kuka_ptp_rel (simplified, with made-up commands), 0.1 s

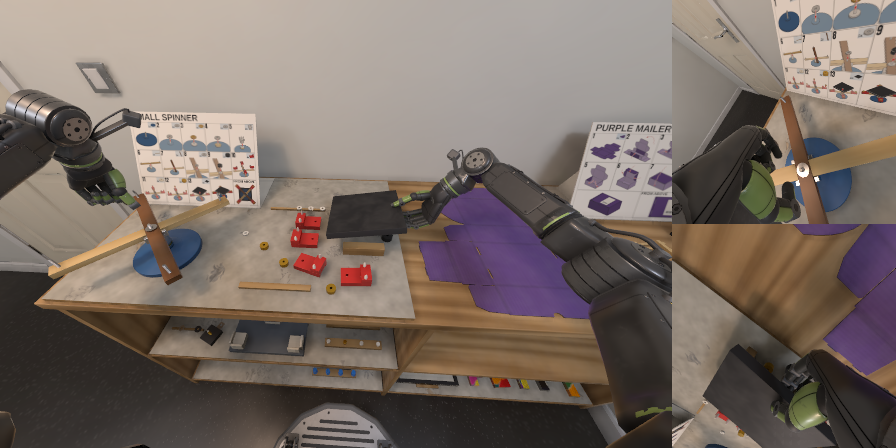R joints 76 35 -69 58 109 -81 109, 603 -141 104, 0 97 -26, 0 -26 -97, 13, tips 17 31 124, 18 60 125, 5 58 125, -12 57 120, -27 62 109. L joints 97 71 -81 85 68 -97 70, 487 503 178, -11 -20 -97, -49 -84 23, 22, tips 17 -21 106, 17 -72 107, 6 -44 74, -10 -40 66, -21 -39 60. Torso joints 381. Base. Head 3 44. Camera 106 6 514, 72 4 -69, 5 -100 0

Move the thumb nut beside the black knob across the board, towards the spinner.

R: PTP_REL {A1 2.81, A2 0.26, A3 -1.57, A4 0.11, A5 1.77, A6 -0.88, A7 1.07}
R: GRIP(0.0)
L: GRIP(21.8)
